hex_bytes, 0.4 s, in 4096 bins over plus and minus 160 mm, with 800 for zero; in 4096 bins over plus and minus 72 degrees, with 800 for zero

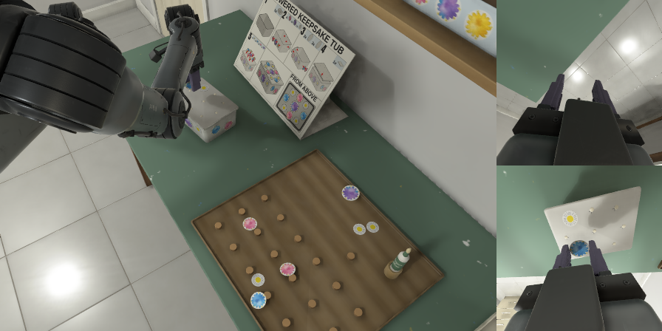R -182 781 885, 0 100 0, 66 -1 -75, 37. L -471 768 882, 0 100 1, -43 1 -90, 56. Base. Camera 923, -1 81 59, 100 1 0

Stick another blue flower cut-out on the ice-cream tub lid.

84F6EE8418008037DFA3880080080080080080068B800800800
